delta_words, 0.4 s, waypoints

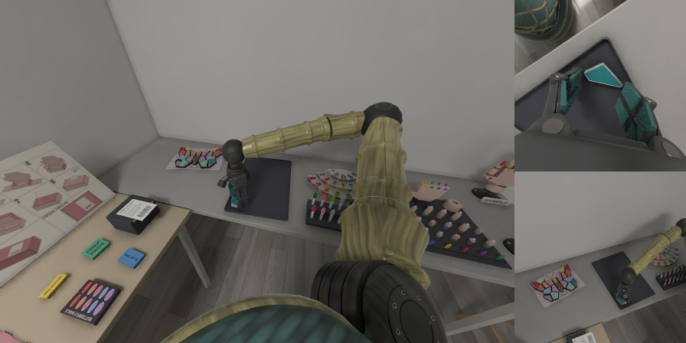R -80 553 514, 1 100 0, -50 0 87, 69. Base. Head -39 39. Camera 1388, 0 62 78, 100 0 0

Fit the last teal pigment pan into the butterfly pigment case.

R down 5 E500500
